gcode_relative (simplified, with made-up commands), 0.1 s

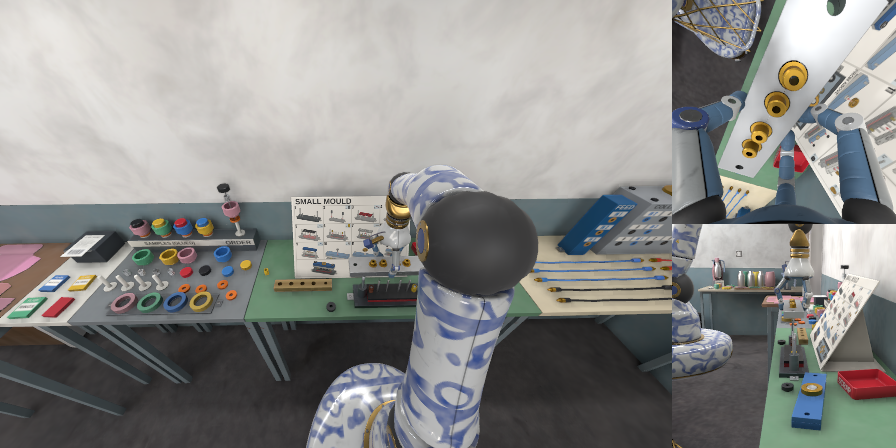R 454 -68 178, -1 0 -100, 99 -10 -1, 49, tips 0 -52 146, 17 15 143, -17 15 143. Base. Camera 25 141 702, 76 -9 -65, -11 -99 0

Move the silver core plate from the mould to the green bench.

G91 G1 X-0.4 Y23.6 Z1.2 A0.0 B0.0 C0.0 S34.2
